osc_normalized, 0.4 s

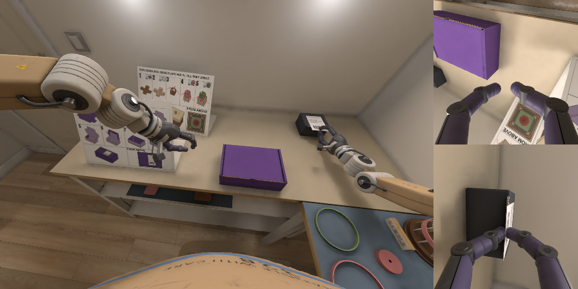R 616 -509 877, 98 3 -17, 17 1 99, 0, tips 0 -6 146, 0 6 146. L 418 97 984, 27 -44 -85, -2 88 -47, 13, tips 0 15 146, 0 -14 146. Base. Head 0 49. Camera 100 -1 1365, 66 0 -75, 0 -100 0

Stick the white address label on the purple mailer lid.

[-0.056, -0.004, 0.081, 0.002, 0.007, 0.000, 1.00, 0.000, 0.006, -0.004, 0.000, -0.006, 0.001, 0.005, 0.000, -0.002, 0.000, 0.000, 0.000, 0.80, 0.000, 0.000, 0.000, 0.000, 0.000, 0.000, 0.000, 0.000, 0.000, 0.000, 0.000]
